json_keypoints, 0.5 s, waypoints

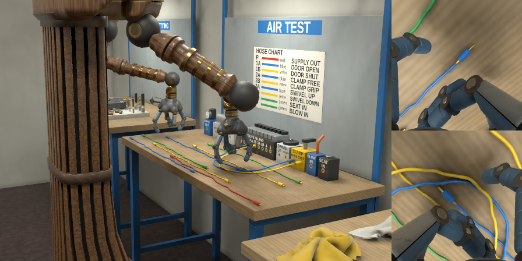R 512 -194 50, -4 -17 -98, -2 98 -17, 0, tips 0 35 115, 65 0 179, 0 -8 138, -64 0 179. L 516 497 58, 0 17 -99, -1 99 17, 0, tips 0 -35 115, 65 0 179, 0 8 138, -64 0 179. Base. Camera -644 -2087 628, 45 87 -20, 89 -46 0
{"right": {"points": [516.8, -173.6, 168.4, 511.7, -204.3, 52.1, 511.3, -184.6, 48.6], "thumb": [0.0, 34.9, 114.6], "index": [64.8, -0.4, 179.0], "middle": [0.0, -8.1, 138.2], "ring": [-64.4, -0.1, 178.8]}, "left": {"points": [516.2, 476.5, 175.9, 516.2, 507.0, 59.4, 516.4, 487.3, 56.0], "thumb": [0.0, -35.1, 114.6], "index": [65.0, -0.1, 178.7], "middle": [-0.1, 7.7, 138.4], "ring": [-64.3, 0.1, 179.0]}, "base": [0.0, 0.0, 0.000]}

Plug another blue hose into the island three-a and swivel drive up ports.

{"right": {"points": [525.9, -162.1, 167.1, 526.6, -192.6, 50.6, 526.4, -172.9, 47.2], "thumb": [0.0, 34.3, 121.8], "index": [65.1, -0.4, 179.0], "middle": [0.0, -15.8, 127.1], "ring": [-64.8, -0.2, 178.9]}, "left": {"points": [516.4, 476.9, 175.5, 516.4, 507.3, 59.0, 516.6, 487.6, 55.6], "thumb": [0.0, -34.5, 121.9], "index": [65.0, -0.1, 178.6], "middle": [-0.1, 14.6, 128.5], "ring": [-65.1, 0.1, 179.1]}, "base": [0.0, 0.1, 0.000]}
